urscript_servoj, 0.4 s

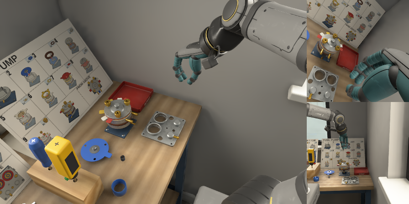R joints 32 -23 -24 123 16 49 -44, 277 -248 268, -1 1 -100, 94 -35 -1, 10, tips 13 30 102, 19 52 104, 5 52 104. Torso joints 573. Base. Camera 143 204 638, 33 -64 -69, -90 -43 -3
servoj([0.5590, -0.3948, -0.4239, 2.1438, 0.2734, 0.8547, -0.7592])
rq_move(223)
set_thumb([0.013, 0.030, 0.102])
set_index([0.019, 0.052, 0.104])
set_middle([0.005, 0.052, 0.104])
set_torso([0.573])
set_base([0.000, 0.000, 0.0000])

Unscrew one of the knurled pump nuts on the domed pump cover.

servoj([0.5244, -0.1818, -0.2307, 2.1344, 0.2422, 0.5771, -0.4485])
rq_move(187)
set_thumb([0.013, 0.022, 0.105])
set_index([0.020, 0.057, 0.105])
set_middle([0.005, 0.056, 0.105])
set_base([0.000, 0.000, 0.0001])
